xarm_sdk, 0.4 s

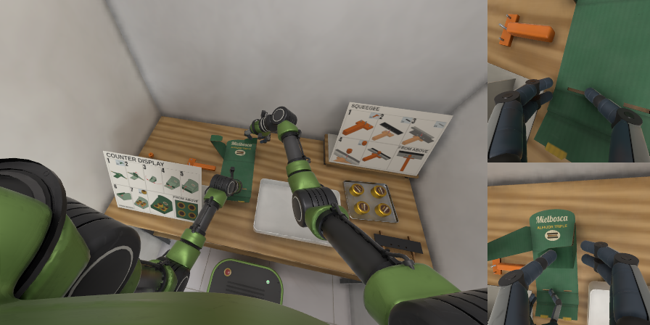R 699 79 181, 28 15 -95, 13 -99 -12, 36, tips 0 -27 145, 12 26 146, -12 27 146. L 494 193 32, 35 43 -83, 24 -90 -36, 48, tips 0 33 146, 12 -32 147, -12 -32 147. Base. Head 12 58. Camera 99 15 922, 52 11 -85, 21 -98 0
right.set_servo_cartesian([698.6, 79.1, 180.9, -173.0, -16.9, 5.2])
right.set_gripper_position(245)
right.move_thumb(0.0, -27.1, 144.9)
right.move_index(11.5, 26.2, 146.1)
right.move_middle(-11.5, 26.6, 145.9)
left.set_servo_cartesian([494.2, 193.1, 32.1, -156.4, -24.9, 4.7])
left.set_gripper_position(323)
left.move_thumb(0.0, 33.2, 145.7)
left.move_index(11.5, -31.9, 146.6)
left.move_middle(-11.5, -31.7, 146.8)
base.move(0.0, 0.0, 0.0)
head.move(11.9, 57.9)

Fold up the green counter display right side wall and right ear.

right.set_servo_cartesian([698.5, 84.6, 163.9, -177.3, -16.8, 5.2])
right.set_gripper_position(167)
right.move_thumb(0.0, -20.9, 145.4)
right.move_index(11.5, 19.4, 146.8)
right.move_middle(-11.5, 19.9, 146.5)
left.set_servo_cartesian([493.1, 193.9, 25.8, -155.7, -24.3, 4.4])
left.set_gripper_position(400)
left.move_thumb(0.0, 44.4, 146.8)
left.move_index(11.5, -31.9, 146.5)
left.move_middle(-11.5, -31.9, 146.8)
